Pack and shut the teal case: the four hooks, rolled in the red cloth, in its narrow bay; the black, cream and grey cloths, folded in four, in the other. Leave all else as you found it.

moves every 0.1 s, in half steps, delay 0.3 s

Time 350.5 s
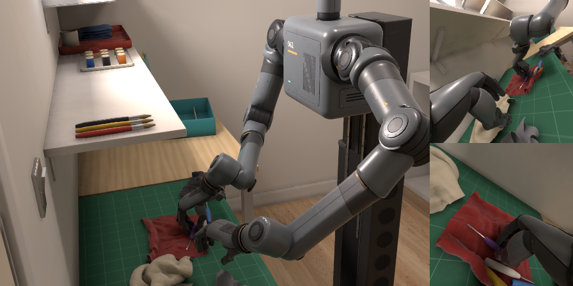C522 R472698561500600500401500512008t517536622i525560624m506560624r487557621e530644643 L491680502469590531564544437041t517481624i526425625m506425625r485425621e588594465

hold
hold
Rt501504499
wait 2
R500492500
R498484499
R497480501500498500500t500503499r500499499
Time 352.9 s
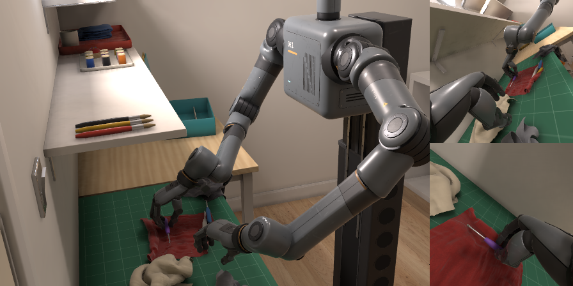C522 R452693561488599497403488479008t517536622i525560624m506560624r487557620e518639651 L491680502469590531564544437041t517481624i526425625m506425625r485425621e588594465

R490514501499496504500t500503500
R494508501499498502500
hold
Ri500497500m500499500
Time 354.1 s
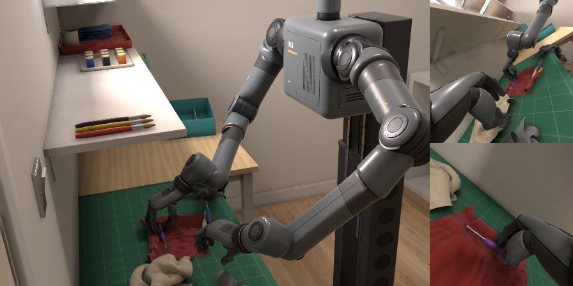C522 R448697561484599495405483474008t517535623i525559624m506560625r487557620e518638651 L491680502469590531564544437041t517481624i526425625m506425625r485425621e588594465

Rt500498500r500503500
Rt500497500i500502500m500502500r500505500
Rt500496500i500503500m500503500r499506501
Rt500496500
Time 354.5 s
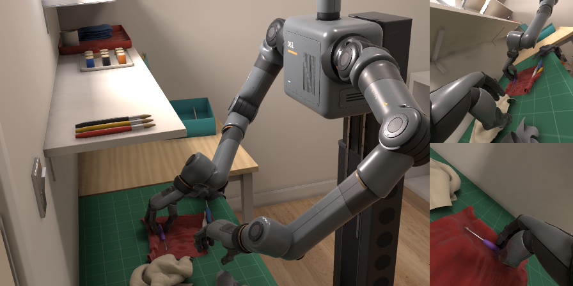C522 R448697561484599495405483474011t517534623i525561625m506562625r486558620e518638651 L491680502469590531564544437041t517481624i526425625m506425625r485425621e588594465

hold
Rt500497500i500502500m500502500r500502500
Rt500497500i500503500m500503500r500503500
Rm500502500
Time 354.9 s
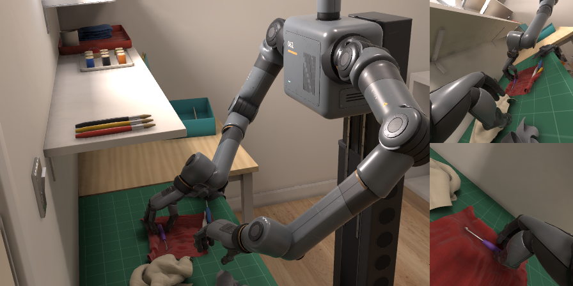C522 R448697561484599495405483474018t517530623i525564625m506564625r486564621e518638651 L491680502469590531564544437041t517481624i526425625m506425625r485425621e588594465

hold
Rt500499500m500501500r500501500
hold
Rt500499500i500501500r500501500
hold
R500498500
R502490501
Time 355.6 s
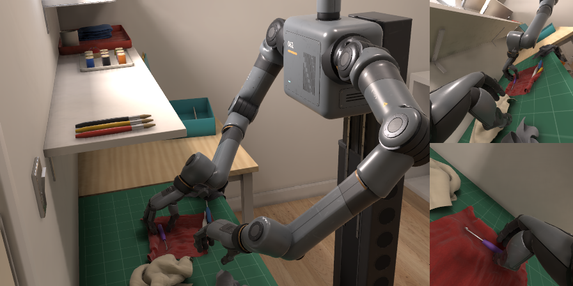C522 R448697561484599495405483474025t517526623i525568625m506568625r486568621e518638651 L491680502469590531564544437041t517481624i526425625m506425625r485425621e588594465

R503480502501502498500
R506476502501506496500
R510476499502506494500
R519486501502508494500
R528494504502510494500
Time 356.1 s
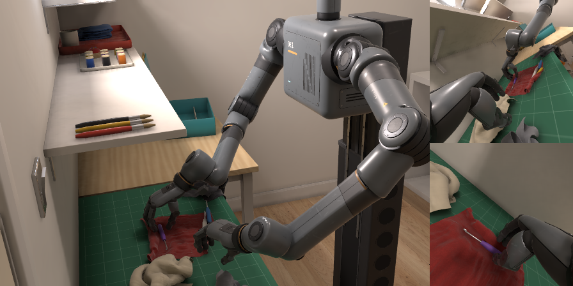C522 R449694561485599496404484475026t517526623i525568625m506568625r486568621e517638651 L491680502469590531564544437041t517481624i526425625m506425625r485425621e588594465

R542498509502512494500e517506504
R553498511501514491500e520508506
R560500514502516489500
R563500513501516491500
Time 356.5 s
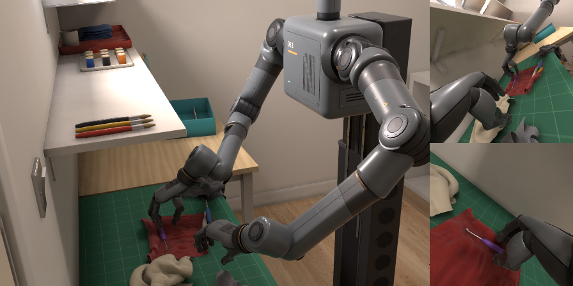C522 R454692562489599498402489482026t517526623i525568625m506568625r486568621e519639651 L491680502469590531564544437041t517481624i526425625m506425625r485425621e588594465

R560498514501514491500
R556500513503512492500
R545500511502508494500
R533502508501506496500
